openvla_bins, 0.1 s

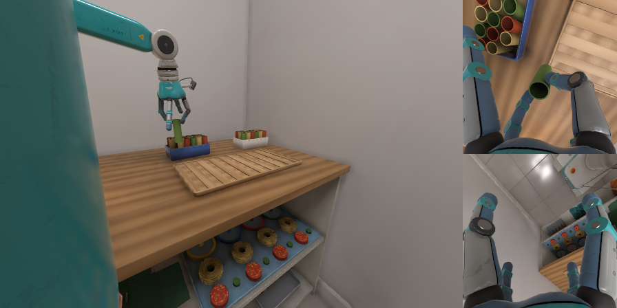R 401 -123 -32, 0 96 30, -64 -23 74, 126, tips 0 -73 123, 72 0 123, 0 72 123, -72 0 123. L -191 -116 535, -2 86 52, 100 -4 9, 24, tips 0 18 123, 91 0 113, 0 -19 123, -95 0 110. Base. Head 50 17. Camera 220, 0 -96 -30

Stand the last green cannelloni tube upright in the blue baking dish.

128 128 128 128 128 128 255 128 128 128 128 128 128 128 128 128 128 128 128 119 123 142 128 140 131 43 128 128 128 128 128 128 128 128 128 128 128 128 128 128 128 128 128
